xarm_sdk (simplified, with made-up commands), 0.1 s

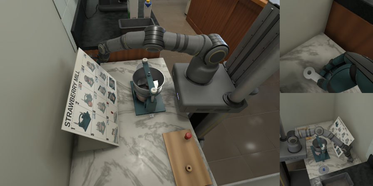R 648 -142 21, 20 45 -87, 36 -86 -36, 6, tips 14 32 103, 20 49 105, 5 51 104. Base. Camera 386 504 666, -2 -60 -80, -100 0 3
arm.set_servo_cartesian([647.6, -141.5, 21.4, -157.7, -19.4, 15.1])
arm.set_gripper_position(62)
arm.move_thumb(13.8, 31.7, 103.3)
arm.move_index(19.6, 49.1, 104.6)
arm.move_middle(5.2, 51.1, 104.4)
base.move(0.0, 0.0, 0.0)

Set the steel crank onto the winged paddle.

arm.set_servo_cartesian([641.2, -150.3, 46.9, -157.7, -19.4, 15.2])
arm.set_gripper_position(0)
arm.move_thumb(13.8, 34.7, 102.3)
arm.move_index(19.5, 48.1, 104.6)
arm.move_middle(5.2, 50.1, 104.4)
